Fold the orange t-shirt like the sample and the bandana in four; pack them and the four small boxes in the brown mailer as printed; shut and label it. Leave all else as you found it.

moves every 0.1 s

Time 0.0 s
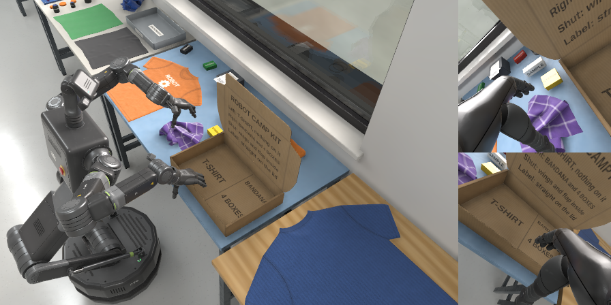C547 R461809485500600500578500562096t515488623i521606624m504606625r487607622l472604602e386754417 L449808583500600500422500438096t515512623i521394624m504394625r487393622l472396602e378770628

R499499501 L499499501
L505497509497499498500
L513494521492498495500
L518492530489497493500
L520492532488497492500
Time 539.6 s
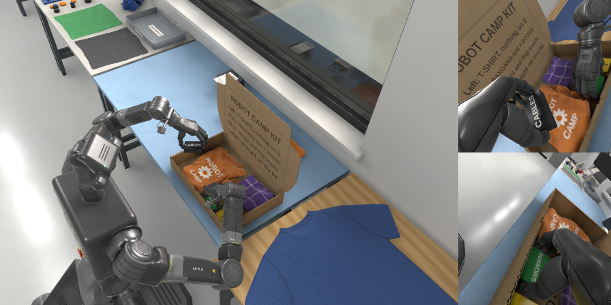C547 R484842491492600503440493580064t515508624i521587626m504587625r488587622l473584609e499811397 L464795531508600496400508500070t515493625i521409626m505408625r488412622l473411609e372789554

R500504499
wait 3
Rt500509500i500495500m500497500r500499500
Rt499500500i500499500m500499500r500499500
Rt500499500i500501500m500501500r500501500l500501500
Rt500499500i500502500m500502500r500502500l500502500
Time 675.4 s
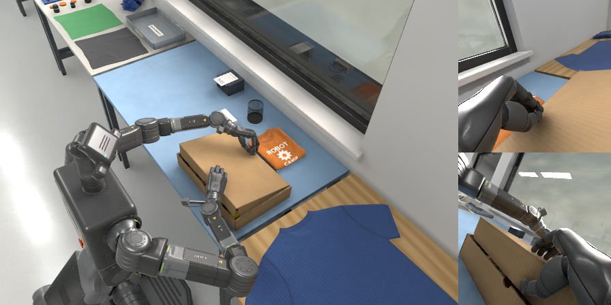C547 R484818505491569572523431569053t517513624i521581625m504582625r488580622l473581609e510783383 L529824549536582456407536490000t515458624i522450626m504451625r488449621l472451610e415789547

R500506499t500524496i500490499m500495499r500497499
R500504500t499517498i500493500r500496499
Rt497511499i500492500m500494500r500498500l500496500
Rt497506499i500494499l500495500
Rt497504500i500496500m500496500
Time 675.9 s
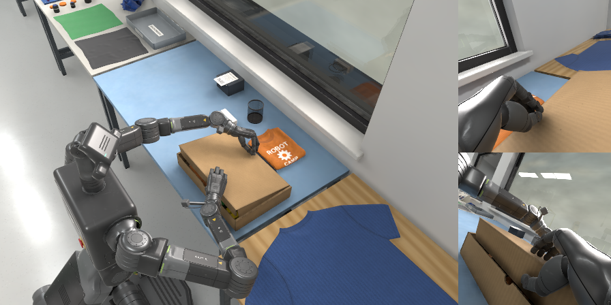C547 R484819505491569572523431569043t518520624i521577625m504580625r488579622l473576609e510785383 L529824549536582456407536490000t515458624i522450626m504451625r488449621l472451610e415789547

R500500500498501500500t498503500i500498500m500498500l500499500
R498499501492504502500t500501500i500500501m500500499l500502500
R497498501486506503500t500501500i500501500m500501500r500501500l500503500
R497499500483507502500t500501499i500502500m500502500r500502500l500504500e509452526
R496501498484507502500t499503499m500501500r500501500l500502500
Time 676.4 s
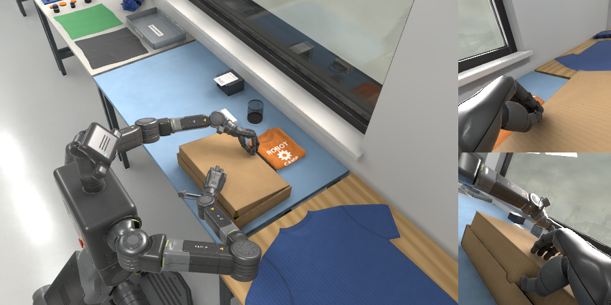C547 R483819505495581559531446578048t519517624i521579626m504582625r488580622l473580609e513772390 L529824549536582456407535490000t515458624i522450626m504451625r488449621l472451610e415789547

R496504496489504501500t499502500i500502500r500501500l500502500 Li499503499r500500501l500496500
R496507495t499497500i500505500m500503500r500504500l500504500
R497508496498500500500t498489501i500509500m500509500r500509500l500508500 Lr500501500
R497510496t498494500i500503500m500504500r500504500l500504500 Li499504498
R497511497t498491500i500505500m499507500r500508499l500504500
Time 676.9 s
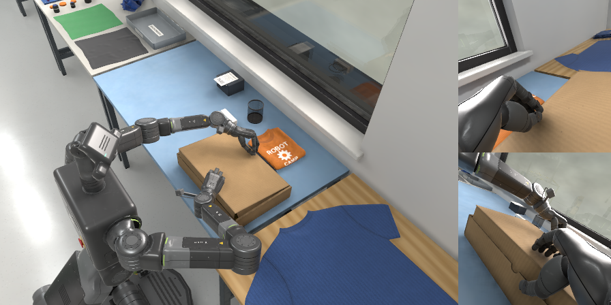C547 R481823503496585553534451581063t517511625i521586626m504591625r488589622l473586609e513768394 L529824549536582456407536490000t515458624i521449626m504451625r487448622l472447610e415789547

R498512498t498493500i500504500m499506500r500507499l500503500 L499503499499500501500m500500499
R499511499i500505499
R499511499i499503499r500501500l500502499
R499509500r500497501l500502499 Lm500501500
R499507500i499500500m500498501 L498503499t501497499i499503499m500501500
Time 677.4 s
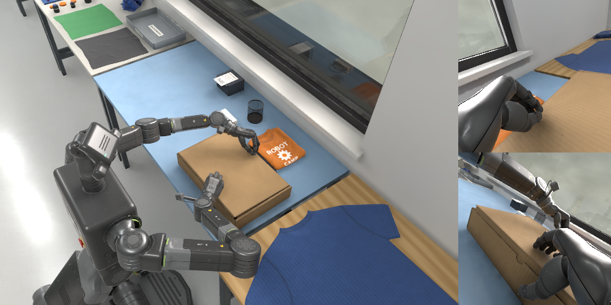C547 R481829502496585553534451581075t515504625i521592625m504597625r488594621l474588609e513773393 L529824549536582456407535490000t514458624i521449625m504450625r488448622l472447610e416789547

Ri500498501m500497501r500496501
Rm500496501l499504499
Rm501495500r500496500
Rr499496500
R498502499m501495500r499496500
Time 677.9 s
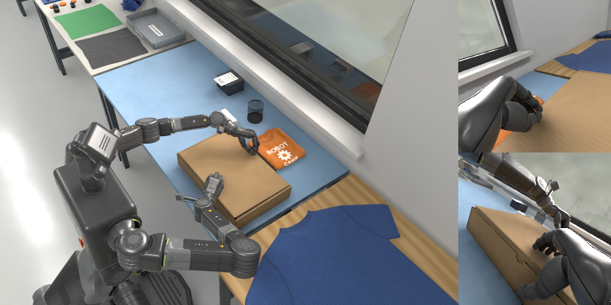C547 R481829503496585553533451581073t515504625i521590626m504595625r488593621l473592608e513774393 L529824549536582456407535490000t515458624i521448626m504450625r487448622l472447610e415789547

R498505499m500495500r499496500e500500503
R499507499m500495500 Lt501497499i500503499
R499507500
R499505500m499496500r500497501
R499503499 Li500503499
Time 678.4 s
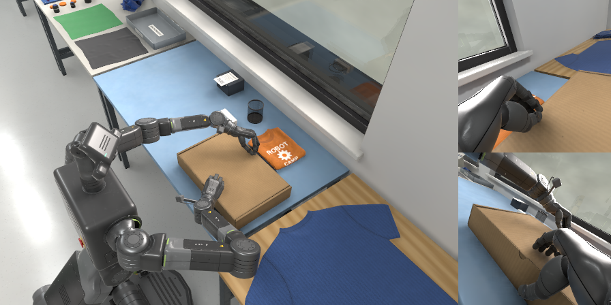C547 R481832503496585553533451581072t515504625i521590626m504592625r487591622l473592608e513775394 L529824549536582456407535490000t515458624i521448626m504450625r487448622l472447610e415789547

R499502499
Rr501497500
hold
R499499500t500501500i500499500m500495500l500499500 L498501499
R498493499t500504500m500498500r500498500 L497494500
R498484499t500512500i500495500m500497500r500497500l500498501 L496486501
R498473499t501524498i500489499m500494499 L494476502
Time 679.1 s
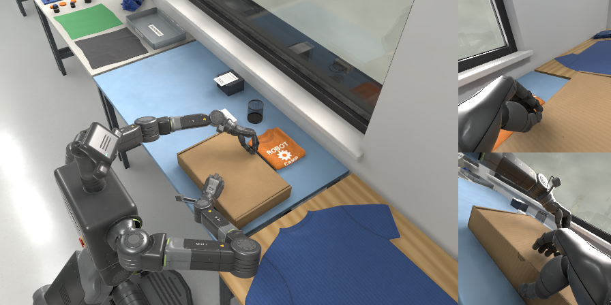C547 R481829502495585553534452581065t515508625i521588626m504589625r488589622l473591608e513773393 L528822549535582456407535490000t515458624i521448626m504450625r487449622l472447610e414788548

R498467498t501523497i500488499m500493499r500496500l500496501e502473499 L490474503501499499500
R498467498t500494500i500501500m500498500e501472499 L487483507503497495500
R499470499t499487501i500502500m500497501r500495500l499497500e500474499 L485492511504495492500
R500478500499498501500 L482497514505494490500t500500499i500500499m500498500r500498500l500498500
R502486499499496501500t500499500i500496500m500496500r500497500l500498500 L479498517505494489500t500503500i500496500m500495500r500496500l500495500
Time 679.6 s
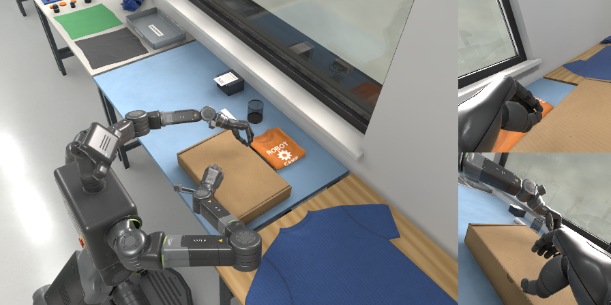C547 R481814502494585552533452582053t515513624i521582625m504582625r488583622l472586609e513760392 L522815555546581463412545486000t515459624i521448626m504450625r487449622l472447610e402787556

R504490496498495501500t500503500i500499500m500500499r500496500l500495500 L476498521505494489500t500506501i500492501m500492501r500493500
R507491493498494501500t500510499i500496500m500499499r500494500l500493500 L474498523506494490500t500505501i500495500l500495500
R510491491498493501500t500502500m500497500r500497500l500498500 L473498526506493490500t500504501i500497500m500496501r500496500l500496500
R512492489498493502500t500503500i500495500m500496501r500495500l500496500 L473499527506493489500t500503500i500498499m500497499r500497500l500496500
R515493486498494502500t500502500i500495500m500496500r500495500l500496500 L472500528505494489500m500498500
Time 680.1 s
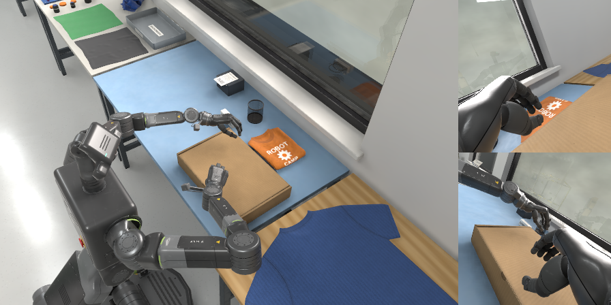C547 R485809498487587548525456586044t515518624i521576625m504579625r488577622l473580609e512752385 L509814568565573479424563482008t514465624i521442625m504442625r487441621l472439610e384795560

R518494483498494501500t500503500i500495500m500495500r500495500 L472500528505494489500t501503500i500498500m500497500r500497500l500497500e474531490
R521494481498493501500t500503500i500495500m500495500r500495500l500496500 L473500527506493489500r500498500e478533486
R523494480498493502500t500503500i500495500m500496500r500495500l500496500 L473501526506493490500t500502500i500498500m500498500r500498500l500498500
R525495478498493502500t500503500i500495500m500495500r500495500l500496500 L474500526504492492500
R528495475498494501500t500503500i500495500m500495500r500495500l500495500 L475500525503491495500t500502500i500497500m500498500r500498500l500498500
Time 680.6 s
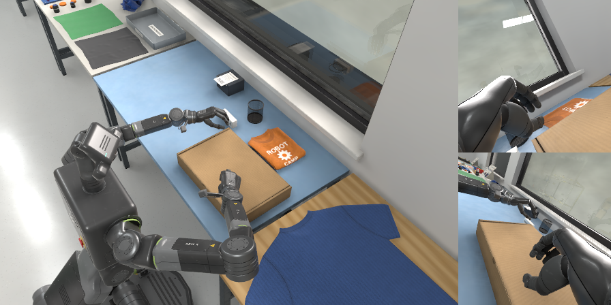C547 R496807488478588543515460590032t515523624i521568625m504572625r488569622l473573609e508742376 L495814584579561495440577480014t515468624i521439625m504438625r487438621l472436610e371809554

R530496473498494501500t500503500i500495500m500495500r500496500l500495500 L476501524502491498500t500502500
R532496472498493502500t500507500i500495500m500495500r500495500l500495500e493489489 L476501524501490499500t500503500i500497500m500497500r500497500l500497500
R534497471498493502500t500504500i500496500m500495500r500496500l500495500e496499488 L476501524500490500500m500498500r500498500
R536498469497493501500t500506500i500495500m500495500r500495500l500495500e498507486 L477502524500490500500t500502500i500498500m500498500r500498500l500497500
R538498467497494501500i500496500m500495500r500496500l500495500e499514484 L476502525501489500500
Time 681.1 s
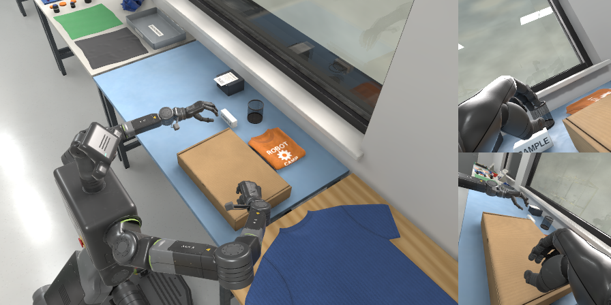C547 R514805473471589537505463593018t515529624i521561625m504564625r488561622l473565609e505738368 L482815598580559511446579471021t515471624i521435625m504435625r487435622l472433610e361809553

R539499466497494502500t500504500i500495500m500495500r500495500l500495500e501521486 L476503524501490500500t500502500i500498500m500498500r500498500
R537499467498494502500t500504500m500495500l500495500e502523489 L478502522501491500500
R533499471498495501500t500504500i500495500m500495500r500494500l500494500e503521494 L481503519501492501500t500502500m500498500r500498500l500499500
R526499478499496500500t499504500i501495500m500495500r500494500l500494500e503516498 L485502515500493500500r500499500
R517499484499497500500t499504500i500494500m500495500l500495500e503511501 L490501510500495500500
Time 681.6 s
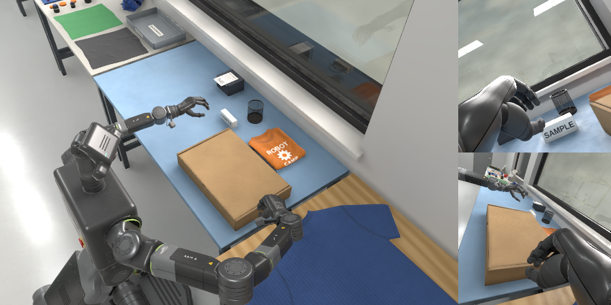C547 R533805457466589531497466594004t515536624i521554626m504556625r488553622l473556610e506749363 L471817610577559524451579463025t515473624i521433625m504433625r487432622l472431610e354808553

R508499492t500504500i500496500m500495500e502506501 L494500505
Rt500504500
Rt500505500
Rt500504499i500497499
Rt502513495i499492497m500496498
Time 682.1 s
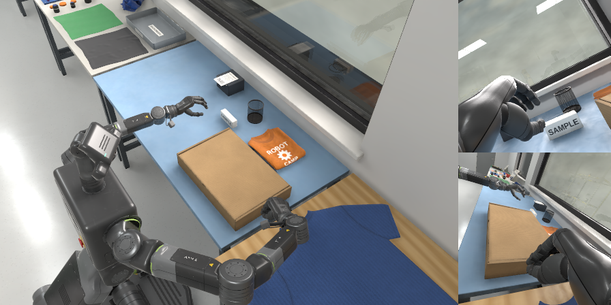C547 R535805455466589529495467594000t515540625i521551626m504551625r488551622l473553609e506750363 L470817612576559526451579462025t515474624i521433625m504432625r487432622l472431610e354808553

Rt501510496i499494497
Rt501503499i500497499m500499500
Ri500497499 B501501500
B504508499
Ri500497499 B508519498
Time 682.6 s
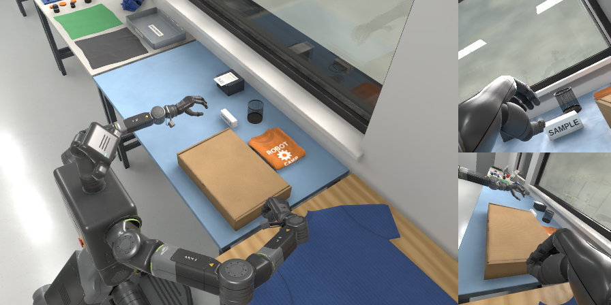C547 R535805455466589530495467594000t515541624i521551626m504550625r488551622l473553609e506750364 L470816612576559526451579463026t515474624i521433625m504432625r487432622l472431610e354808554

B514531496
L498503505 B519541495
B522549494
B525555494
B526557493
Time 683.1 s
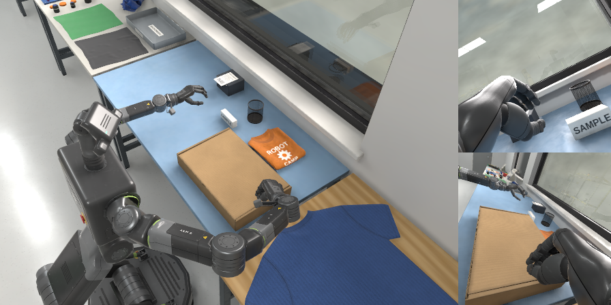C547 R530805478466589530497467594000t515541624i521551626m504550625r488551622l473553609e500750387 L469817636577559524450579463026t515474624i521433625m504432625r487432622l472431610e352808580

B526557493
B524554493
B522549494
B519542495
B515532497
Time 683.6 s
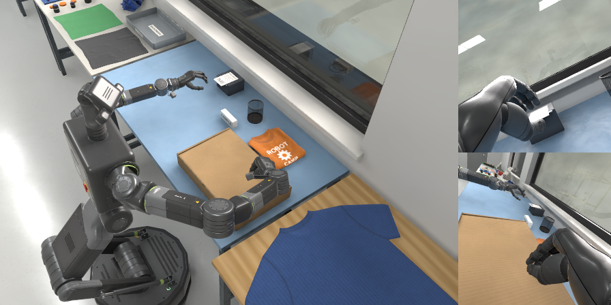C547 R526805506467589531499467595000t515541624i521551626m504550625r488551622l473553609e493750414 L468817665577559522450579464026t515474624i521433625m504432625r487432622l472431610e349808611

B510520498
B504509499
hold
hold
hold
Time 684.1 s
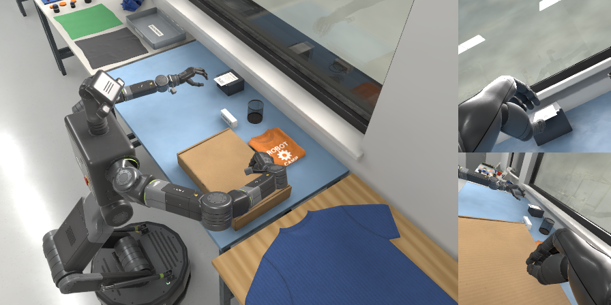C547 R525805510467589531500467594000t515541624i521551626m504550625r488551622l473553609e492751419 L468816669577559522449579465026t515474624i521433625m504432625r487432622l472431610e349807617

hold
hold
hold
hold
hold
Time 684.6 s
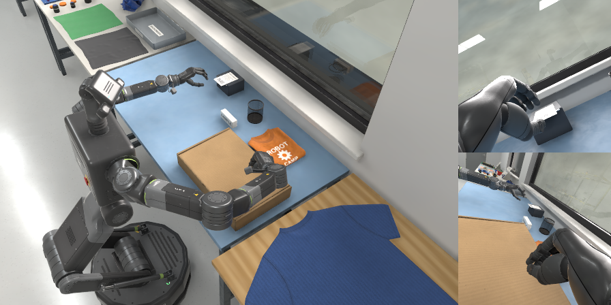C547 R525805511467589531500467594000t515541624i521551626m504550625r488551622l473553609e492750420 L468817670577559522449579465026t515474624i521433625m504432625r487432622l472431610e349808617

hold
hold
L502503502501500499500
L506508505
L509514507501500498500
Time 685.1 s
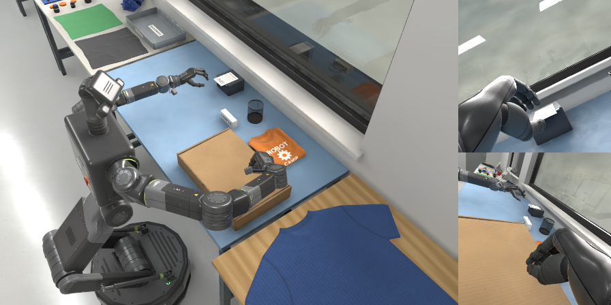C547 R525805511467589531500467594000t515541624i521551626m504550625r488551622l473553609e492750420 L469819671578559522450579465026t515474624i521433625m504432625r487432622l472431610e352812614

L512514511502499497500
L515518513502499497500
L518515514502499497500
L519512514502500498500
L520507515502500498500
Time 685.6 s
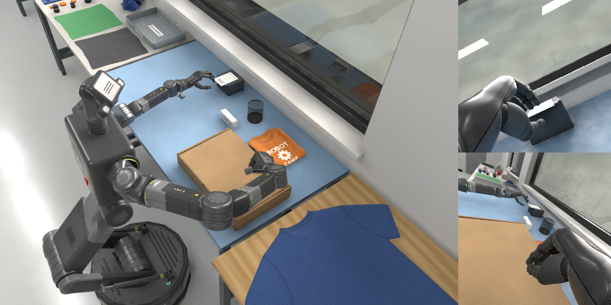C547 R525805510467589531500467594000t515541624i521551626m504550625r488551622l473553609e492750420 L478827678581554524454583468026t515474624i521433625m504432625r487432622l472431610e374821605

L520503515
L519502513
L514500511
L510499508
L505498504
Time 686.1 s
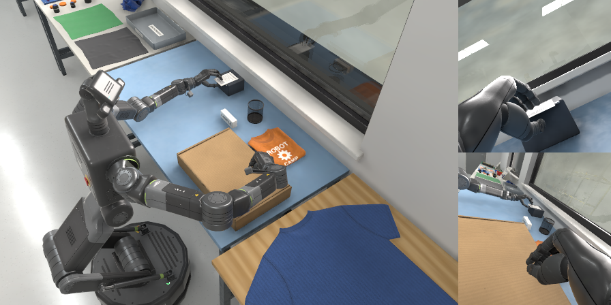C547 R525805510467589531500467594000t515541624i521551626m504550625r488551622l473553609e492750420 L487829685581553525455584469026t515474624i521433625m504432625r487432622l472431610e391811607

hold
hold
hold
Lt500495500i500504500m500505500r500505500l501506500
hold
L499498500i500505500m500506500r500505500l500506500
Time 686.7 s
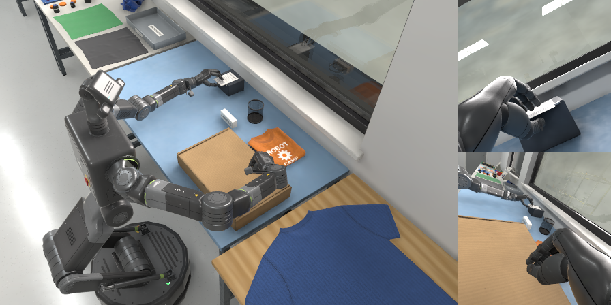C547 R525805510467589531500467594000t515541624i521551626m504550625r488551622l473553609e492750420 L488829685581553525455584469019t515470624i521436625m504436626r487436622l473435610e392810608

Lt500496500i500505500m500506500r500505500l500506500
Lt500496500i500505500m500506500r500505500l500506500
Lt500496500i500505500m500506500r500505500l500506500
Lt500496500i500505500m500506500r500505500l500506499
Lt500496500i500505500m500501499r500505500
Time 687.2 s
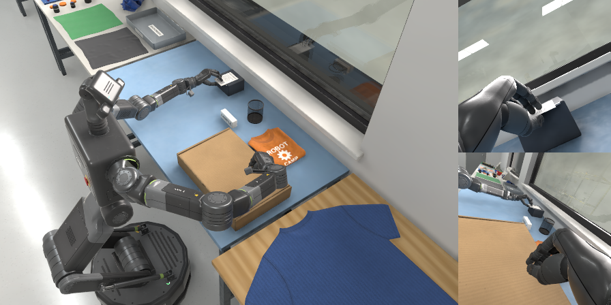C547 R525805510467589531500467594000t515541624i521551626m504550625r488551622l473553609e492750420 L488828685581553525455584469007t515465624i521443625m504443626r487443622l472444609e392810608

Lt500495500i500505500r500505500l500503500
Lt500495500i500505500r500501500
Lt501496499i499502499m500502500r500503499l500503500
Lt501490496i499505497m500504499r501504498
Lt502485494i499508496m500506498r501505498
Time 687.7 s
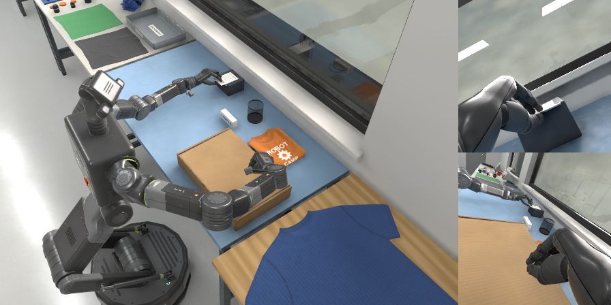C547 R525805510467589531500467594000t515541624i521551626m504550625r488551622l473553609e492750420 L488828685581553525455584469001t515461624i521447625m504444625r487445622l472449609e392810608

Lt502485494i499509496
Lm501506498
Lt501487495
L499501499
hold
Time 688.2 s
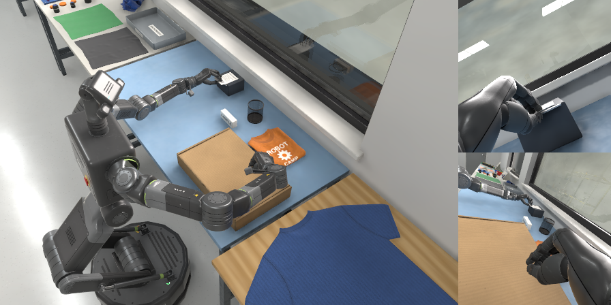C547 R525805510467589531500467594000t515541624i521551626m504550625r488551622l473553609e492750420 L488828685581552526455584469000t515459623i520448625m504445625r487445622l472449609e392810608

hold
hold
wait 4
L500498500
L500493501
L501489501
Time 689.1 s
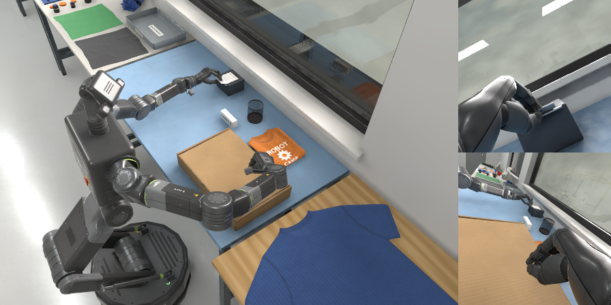C547 R525805510467589531500467594000t515541624i521551626m504550625r488551622l473553609e492750420 L488826685581553525455584469000t515459623i520448625m504447625r488447622l472449609e391810608

L502486502
L502482502
L502481502
L502482502t501490496i500509496
L502483501
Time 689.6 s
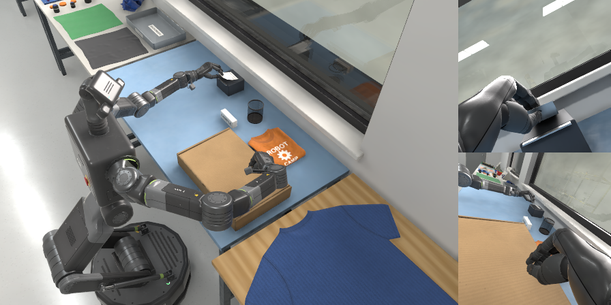C547 R525805510467589531500467594000t515541624i521551626m504550625r488551622l473553609e492750420 L490818687581553525455584469000t515458623i521448625m504447625r488449621l472449609e391808610

L501482500m500504497
L499481500
L495479498
L493481496e487504503
L494488497e492504501
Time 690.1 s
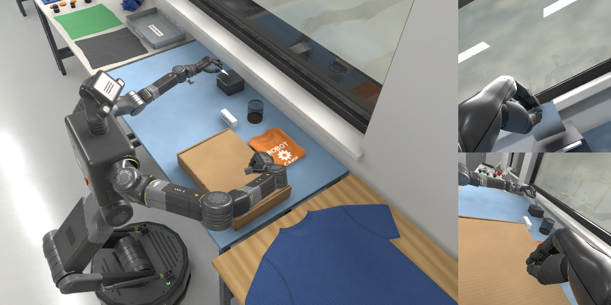C547 R525805510467589531500467594000t515541624i521551626m504550625r488551622l473553609e492750420 L489809686581553525455584469000t515458623i521448625m504447624r488449621l472449609e386808612

L497495498e498501500
L499498499e500499500
Le501499500
hold
L498498499
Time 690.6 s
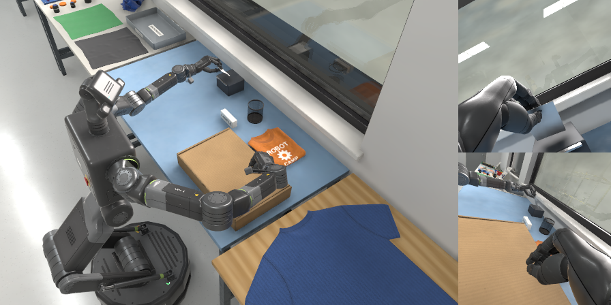C547 R525805510467589531500467594000t515541624i521551626m504550625r488551622l473553609e492750420 L489808686581553525455584469000t515458623i521448625m504447624r488449621l472449609e385808613

L494496494
L489494487
L483490478
L480487471
L481488465501500499500
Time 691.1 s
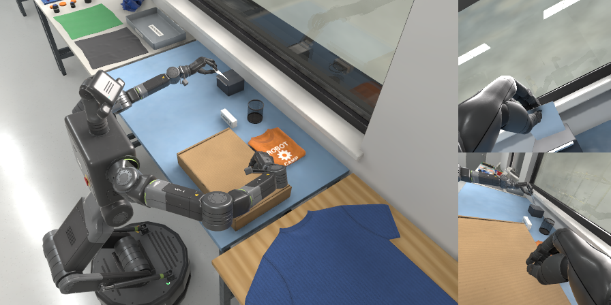C547 R525805510467589531500467594000t515541624i521551626m504550625r488551622l473553609e492750420 L482804676581553526455584469000t515458623i521448625m504447624r488449621l472449609e368809616

L483491461e450465522
L486495459499501499500e460461520
L489498461e473470512
L492499459e482481506
L494497458499500500500
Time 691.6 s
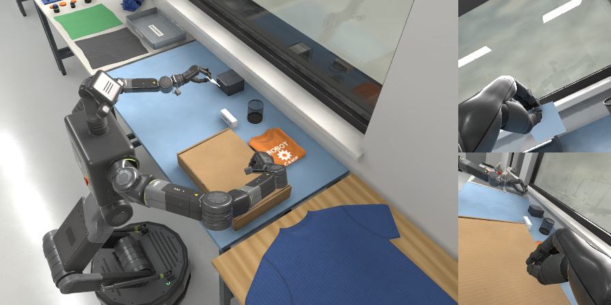C547 R525805510467589531500467594000t515541624i521551626m504550625r488551622l473553609e492750420 L475803654582552526456584468000t515458623i521448625m504447624r488449621l472449609e349793624

L495498456
L497497455
L499497453t501491497i499509497m500505498
L502498452
L503498452499500499500e511507499
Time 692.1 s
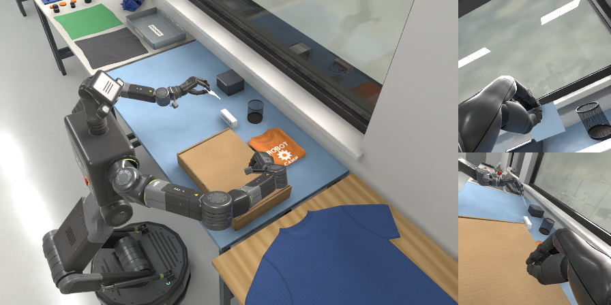C547 R525805510467589531500467594000t515541624i521551626m504550625r488551622l473553609e492750420 L475802629581552525456584467000t515459623i521448625m504447624r488449621l472449609e347792624

L504498451e514509499
L506498450e519513497
L507498451e523516495
L508498450e527519492
L508498449e531521489
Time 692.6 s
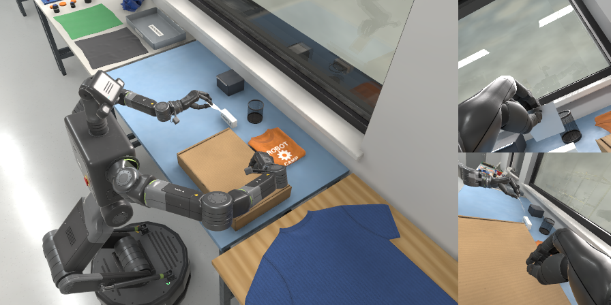C547 R525805510467589531500467594000t515541624i521551626m504550625r488551622l473553609e492750420 L479802603582552525457584467000t515459623i521449625m504447624r488449621l472449609e358800622

L509498450499500500500e534522486
L511499450499500499500e537523483
L511499451e538522479
L511498451e538521476
L512498451e539520473
